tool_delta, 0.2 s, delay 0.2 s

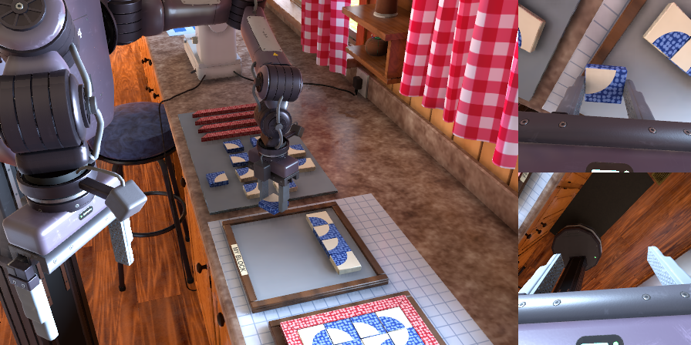R -192 401 418, 0 100 0, -44 0 -90, 110. L 19 690 986, 0 100 0, 70 0 -71, 49. Base. Camera 762, -1 53 85, 100 2 0

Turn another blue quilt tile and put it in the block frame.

R500500500 L472596501500500530494 B500500500
